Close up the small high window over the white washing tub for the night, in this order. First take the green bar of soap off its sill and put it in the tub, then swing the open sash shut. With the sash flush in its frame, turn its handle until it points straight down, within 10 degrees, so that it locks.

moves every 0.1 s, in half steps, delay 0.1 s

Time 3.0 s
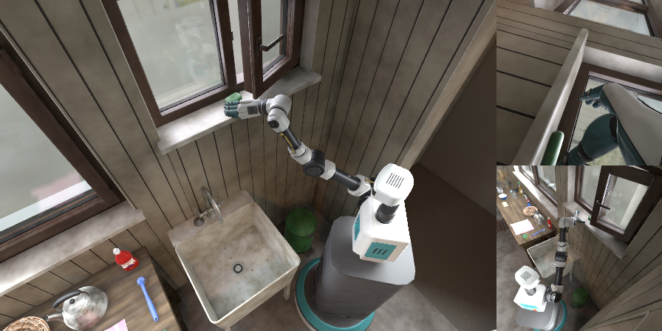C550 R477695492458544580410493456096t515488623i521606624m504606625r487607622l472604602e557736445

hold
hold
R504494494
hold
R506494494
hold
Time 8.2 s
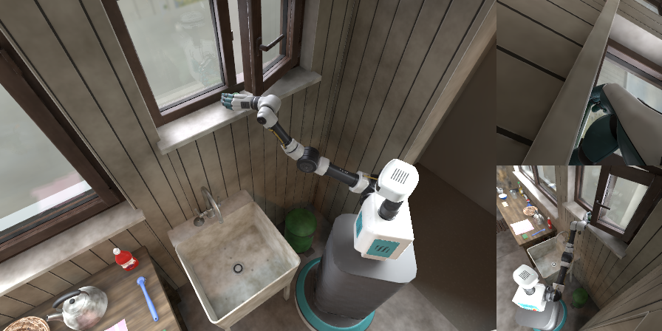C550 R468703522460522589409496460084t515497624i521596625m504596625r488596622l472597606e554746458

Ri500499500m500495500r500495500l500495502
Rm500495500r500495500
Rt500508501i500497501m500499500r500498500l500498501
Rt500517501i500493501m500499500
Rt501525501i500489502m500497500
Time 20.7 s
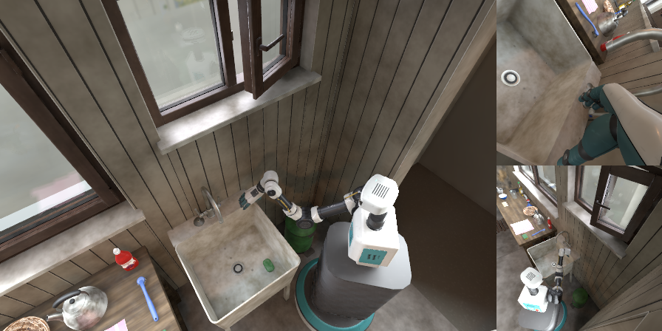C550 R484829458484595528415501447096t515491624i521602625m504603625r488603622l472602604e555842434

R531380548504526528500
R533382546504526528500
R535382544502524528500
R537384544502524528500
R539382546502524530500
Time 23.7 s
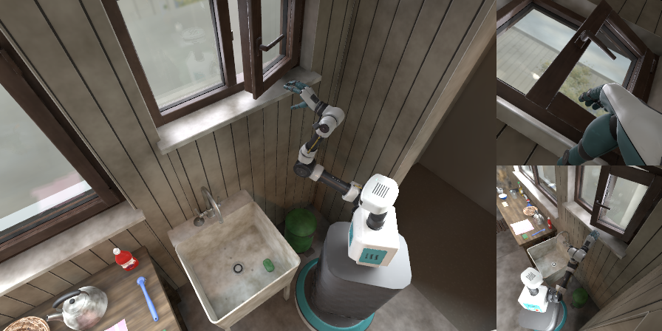C550 R535697512427537558471407524096t515491624i521602625m504603625r488603622l472602604e554775473

Rt547538496i502520491m500517497r499508498l499502499
Rt559567479i504534478m500535489r498520493l496508495
Rt539587459i505533476m501543480r496529487l492515489
Rt498581453i504520483m501529484r496529483l491516486
Rt479552468m501516487r497518486l492515484
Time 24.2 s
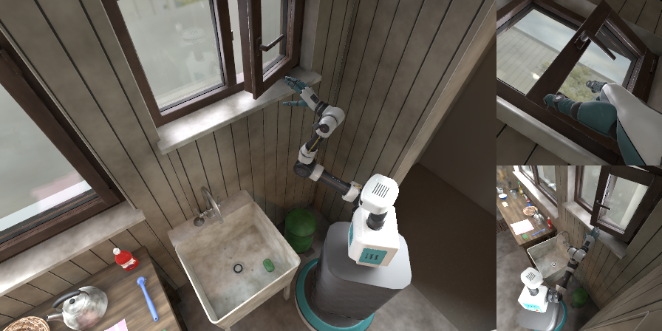C550 R535697512427537558471407524059t580566597i525637605m504643612r485628613l466612597e554775473

Ri501503496m500507493r499510491l496508491
Rt489507497i500503496r499506494
Rr500505495
R504488496r500502497l499500499e504496506
R506476496e506484504
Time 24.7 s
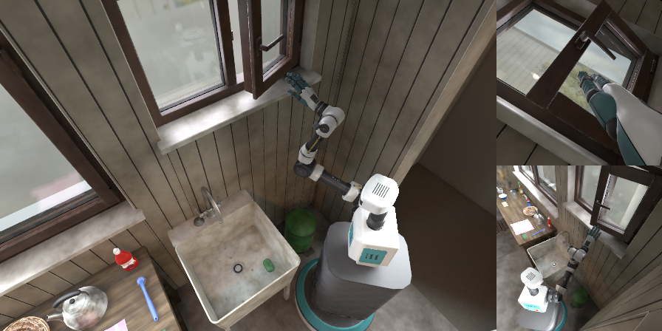C550 R535697512427537558471407524030t556604575i527643597m504654602r483644599l461623586e554775473

R508460495r500499500e508470503
R506454496r500499500l500499500e510464501
R506440496r499503496l500503497e510452499
R502444496e508454499
R500446496e508456501
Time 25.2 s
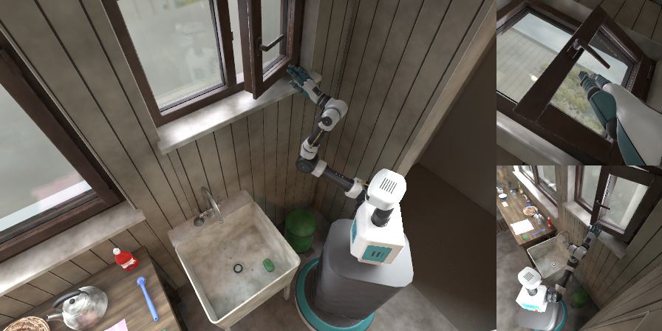C550 R536686512427537558472407524030t555604575i527643597m504654602r483640603l461620589e556766472

R500454496r500504495e506462504
R500454498l500500499e506462504
R500456498e506466504
R500458496e506466504
R500456496l500499500e504466504
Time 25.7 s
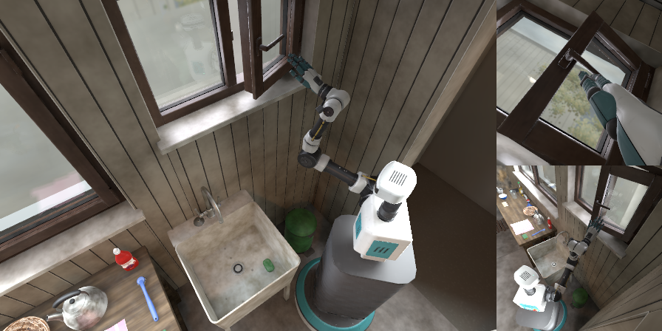C550 R535674512427537558471407524030t555604575i527643597m504654602r483642602l461621588e557754471

R502458496l499502497e504466506
R502458496e504466506
R502454496e504460504
R500456496e504462504
R500460496e502468506
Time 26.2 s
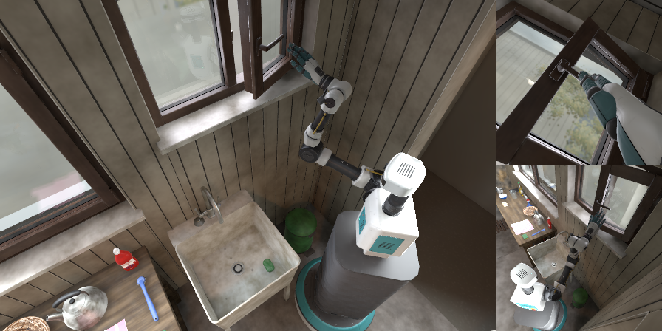C550 R535663512427537558471407524030t555604575i527643597m504654602r483642601l461620589e558743471

R500468496e503474510
R502478496e503486510
hold
hold
hold
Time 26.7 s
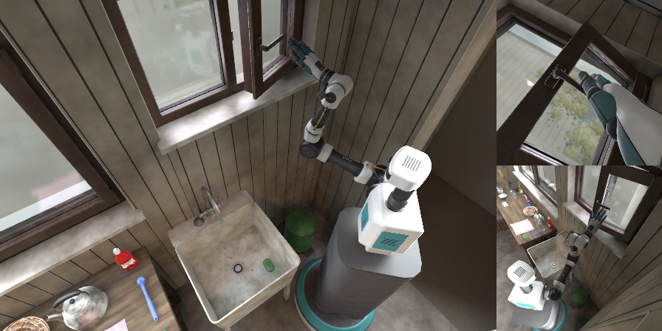C550 R535658512427537558471407524030t555604575i527643597m504654602r483642601l460620589e558737471

hold
hold
R489488509
R473482524500500498500
R464478534498500498500
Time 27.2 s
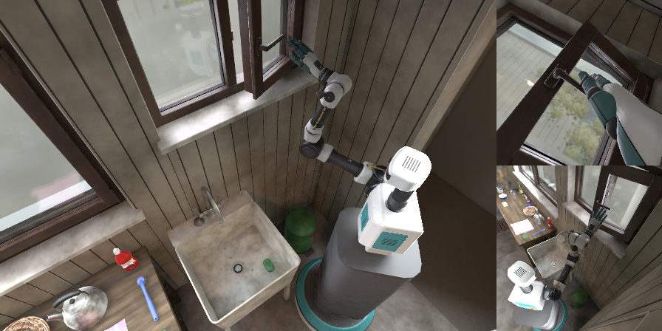C550 R533657514427537558471407524030t555604575i527643597m504654602r483642601l460620589e558737471

R460478535498500498500
R460482529498500498500
R463488522
R469492516
R473496514500502502500
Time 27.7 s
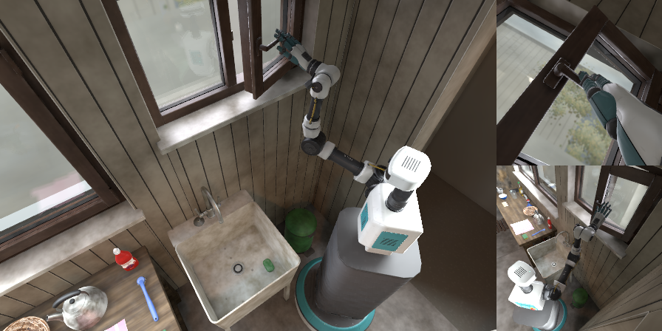C550 R522654523428540557469408526030t555604575i527643597m504654602r483642601l460620589e560733472

R473496512500508502500
R469498512500512500500r499503496l500503496
R459500517500516498500
R453500523500520498500r499502496l500503496
R454500525500522498500r500502495l500503496
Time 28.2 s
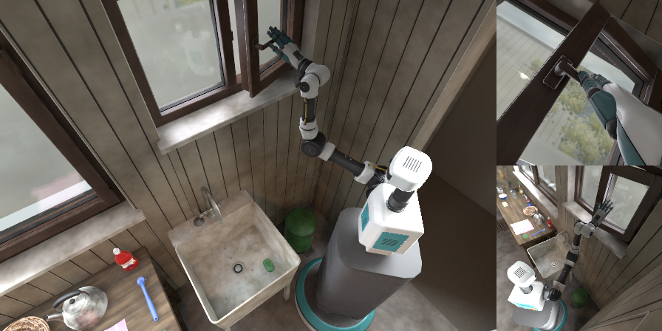C550 R515653528434539564473408528030t556604574i527643597m504654602r482643600l460621588e559732470

R458500525500520498500t499500500l500503495
R467500522500518500500r500501497l500503495
R475498518500516500500t499501500r500501500l500502495
R481496513500512500500t501500500
R487496509500510500500t500500501r500499502l500500498
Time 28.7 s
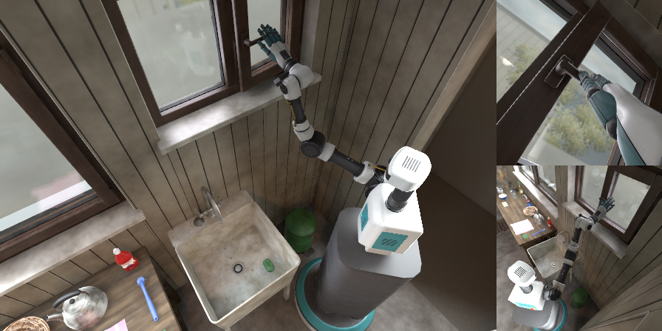C550 R506654534445540573477408533029t555604574i527643597m504654602r482646596l460623584e558729466

R490496507500508500500l500500501
R492496505500506500500l500499503
R494496504500506500500t501499501
R494496504l500499501
R494496504500504500500
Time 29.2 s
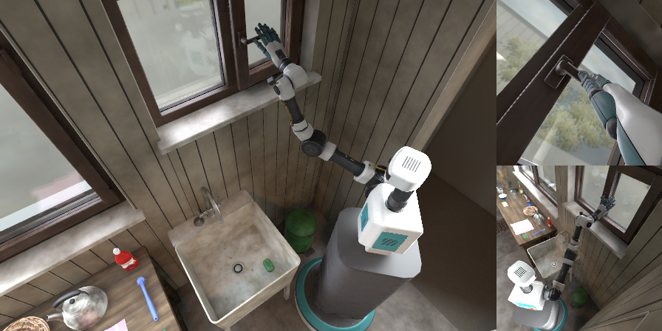C550 R503654537449539576480408534030t556604574i527643597m504654602r482645598l460623585e559727466

R496496504500504500500
R496496502500504498500t499500501
R498496502500504498500
R498498502
R498498502500502500500t501500500
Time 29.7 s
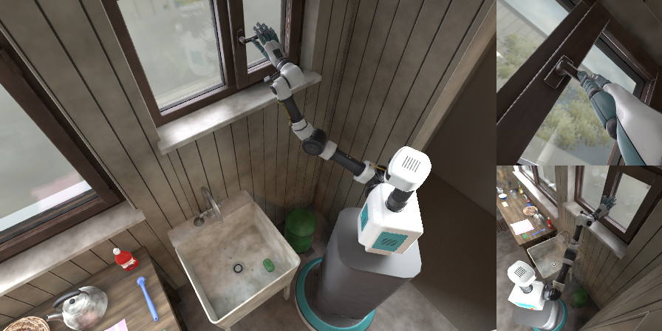C550 R502654539451540578480408534030t557603575i527643597m504654602r482645598l460623585e560725465

R498496504t501500500
R498496504
hold
Rt498500500
Rt496501500
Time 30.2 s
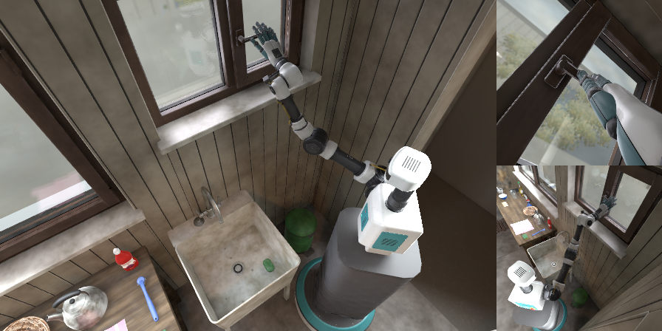C550 R501654540452539578480408534031t558603574i527643597m504654602r482645598l460623585e560724466

hold
R502496498498502502500t497501501
R498502494493502509500t497501501
R493508492487500517500
R487514489483500523500t495502500l500499501
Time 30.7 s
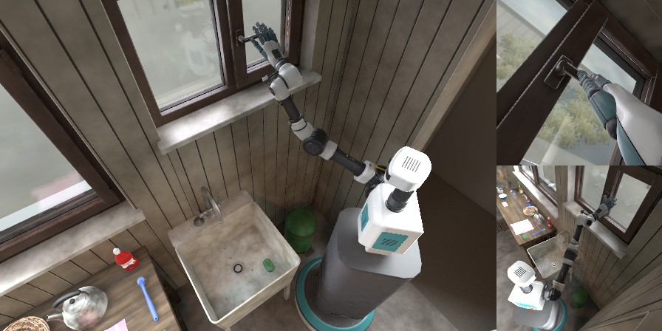C550 R500654539450539577484408536030t557603574i527643597m504654602r482645597l460623584e560724466

R481520485480500527500l501499501
R475524484478500529500t499500500l501499502
R471528484476500532500t502499500m500498502r499494507l501500500
R467532486472498530500m499497504r498492510
R465534488468494528500r497490513
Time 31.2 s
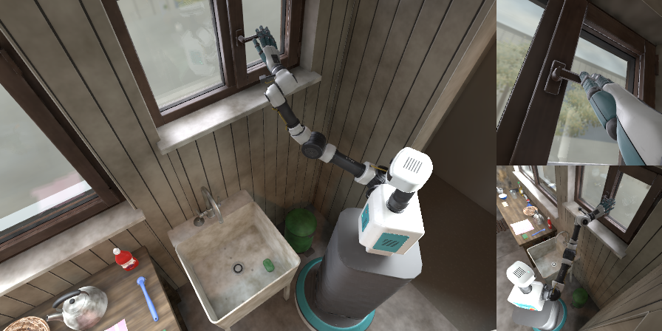C550 R497656534440536572508414550031t554604575i527644596m506657598r485652587l461622586e558727463

R465534484468490528500r496488515l499501500
R463534480466488526500m498495507r496487516
R462530476466486526500i500499502m497494507r495486517
R462526472466484526500r495485518l500500499
R460526469466482526500i500499501m497494507r494484518l500499500
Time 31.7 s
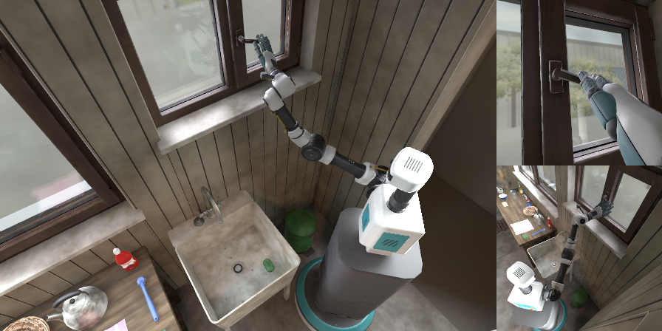C550 R493659528426535558522431569031t555604575i527644597m506656599r485651589l460623585e556728460

R458524467466480524500m497493507r494484518
R458520465468478526500r494484518
R460516465470478528500i500500499m499494507r495483518l500502497
R458514465472478526500i500501499m499494506r496484517
R456512465472478526500m500495505r496484517
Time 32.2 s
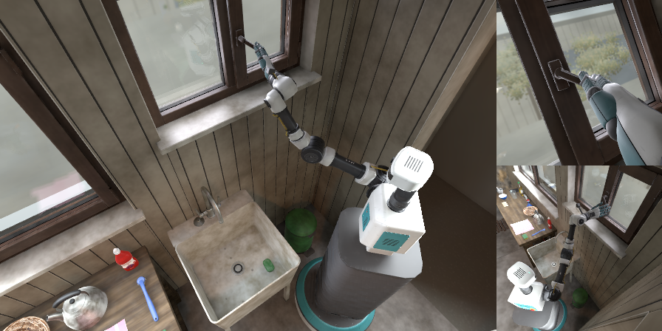C550 R489660521412526540525454585029t555604575i527643597m503652603r481649592l460620588e555728457

R456508467476478526500m501496504r497482518
R456506467478480526500m501496504r498482518
R456506469481484523500m502496504r500481519
R456506471483484521500r501480519
R456504473485486519500m502497503r502480520
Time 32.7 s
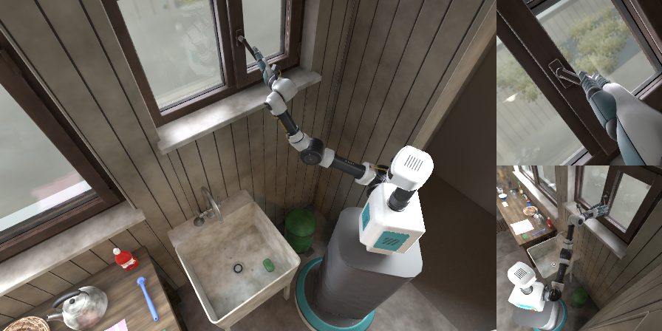C550 R485658516405511528525473593029t555604575i527644597m503651604r479648593l461621588e554730455

R458500473485486519500r502479520
R460500475487486517500r503478520
R462498476489488517500m501498502
R463498478491490515500m501499502r504478520
R463496478491490513500r505477520
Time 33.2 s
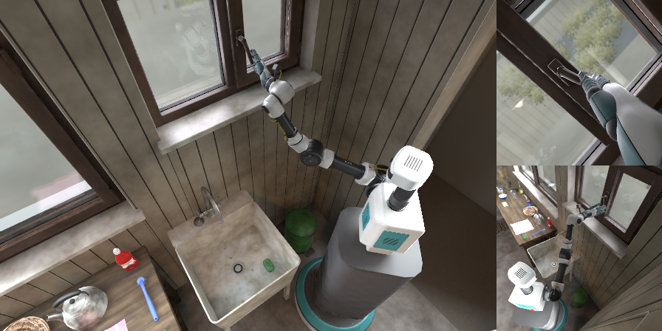C550 R482657513403499525525486596028t555604575i527644597m505650605r479646595l461621588e553730453

R465496478493488512500m500501500
R465496478495488512500m500502498r506477520
R465496480495490510500m500501499r506477520
R465496480495490510500m500501499r507476520
R467494478495488510500m500501499
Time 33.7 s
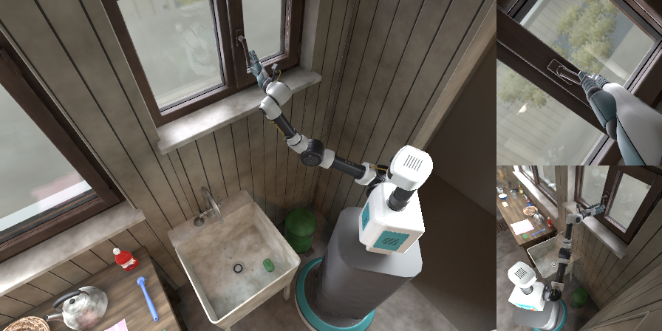C550 R480655512404492526526494596030t555604575i527644597m505653603r480646596l461621588e553729452

R467492478495488510500m499501499l500499501
R469490480497490510500r505476520l500502497
R469492480497490510500
R471492480497490510500m500500499r506476520
R471492480497490510500l499503496
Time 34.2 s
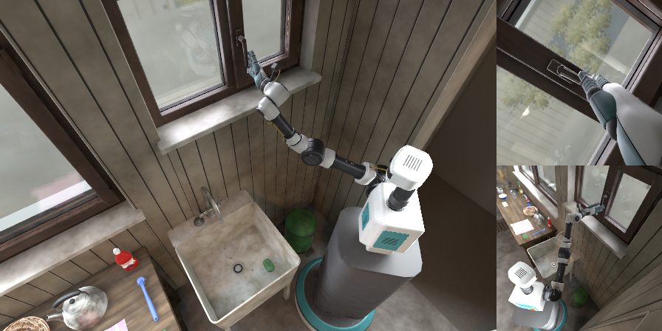C550 R478654511404486526526502597030t555604575i527644597m504654602r482645597l461620589e554727451

Rm500500499
hold
hold
R483504487511490491500m500500501
R491512493519490479500r504477519
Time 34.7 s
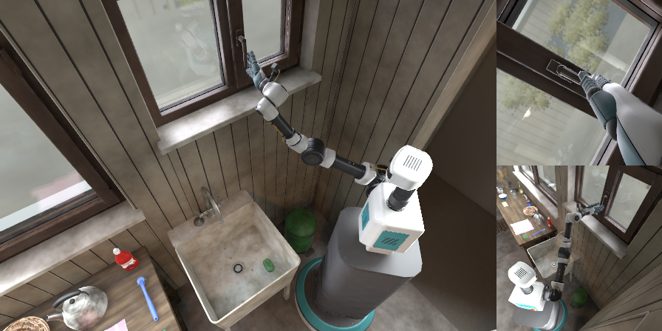C550 R477653511405484526526504597030t555604575i527644597m504654601r483644598l461621588e554726451

R498516498520490471500
R504514498520492471500r504480515
R513510489515494481500r503486510
R520504475507494491500
R525500460r502493505
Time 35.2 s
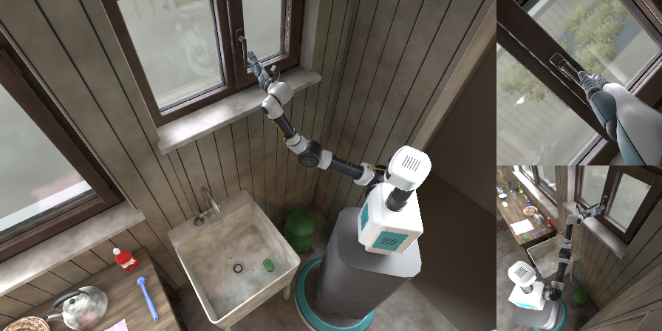C550 R480658511403502523522485596030t555604575i527644597m504654602r485632610l461621588e553731453

R531500450r501494504
R532502444r500499501
R537504448r497511491
R539508449r497515487
R539512451r497514487
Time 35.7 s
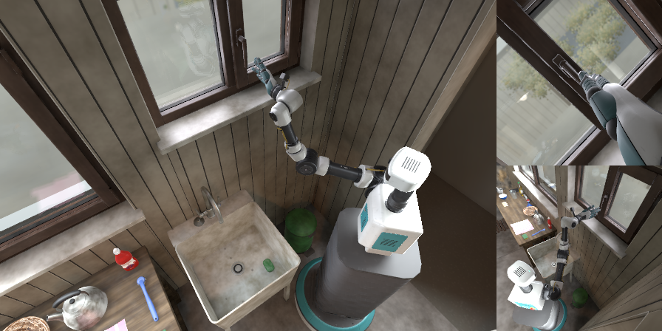C550 R488660499402502521520484597030t555604575i527644597m504654602r485634608l461621588e550738449

R535512452l500499501
R531510452l500502497
R525510454
R521508461
R514504475
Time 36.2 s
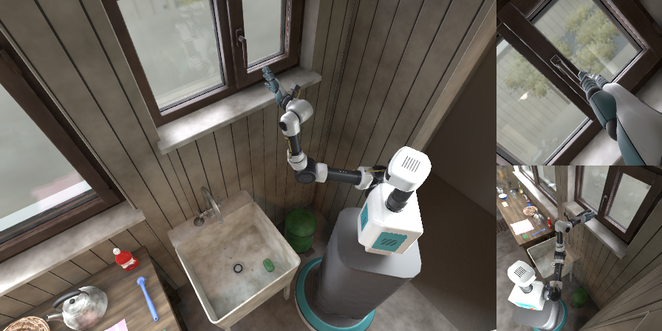C550 R496664488402502521520484597030t555604575i527644597m504654602r482645598l461620589e548745441

hold
hold
hold
hold
hold
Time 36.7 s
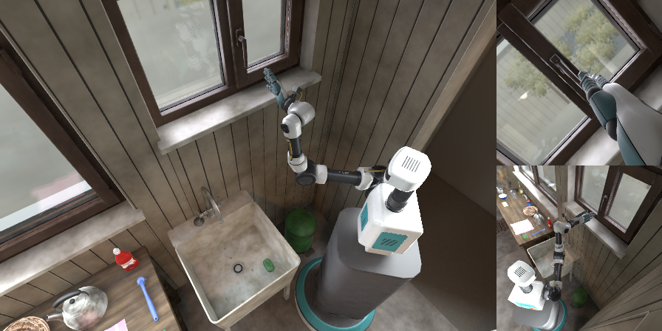C550 R497665487402502521520484597030t555604575i527644597m504654602r482645598l461621588e548746440

hold
hold
hold
hold
hold
hold
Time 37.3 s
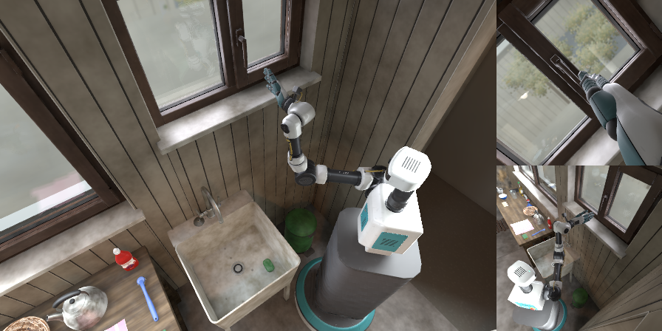C550 R497664487402502521520484597030t555604575i527644597m504654602r482645598l461621588e548746440

hold
hold
hold
hold
hold
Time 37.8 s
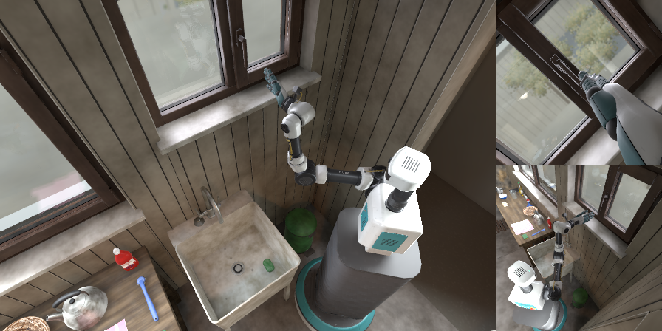C550 R497664487402502521520484597030t555604575i527644597m504654602r482645598l461621588e548746440

done
